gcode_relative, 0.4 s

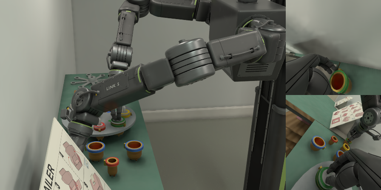R 476 62 869, 0 0 -100, 34 94 0, 4, tips 13 30 104, 20 46 105, 5 47 105, -8 36 47, -18 35 43. L 628 343 838, 0 0 -100, -57 -82 0, 55, tips 13 -5 105, 20 -73 106, 5 -73 105, -8 -34 55, -18 -33 50. Base. Camera 539 1175 1419, -12 -91 -39, -99 13 1

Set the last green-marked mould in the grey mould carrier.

T1 G91 G1 X-0.8 Y-0.6 Z-1.2 A0.0 B0.0 C0.0 S6.5
T1 M100 (thumb) -0.9 -15.9 5.1
T1 M100 (index) 1.6 7.8 2.7
T1 M100 (middle) 0.0 10.2 3.9
T2 G91 G1 X-0.4 Y-0.1 Z-3.4 A0.0 B0.1 C0.1 S43.7
T2 M100 (thumb) 0.1 -4.4 0.0
T2 M100 (index) 0.0 3.3 0.0
T2 M100 (middle) 0.0 2.0 0.1
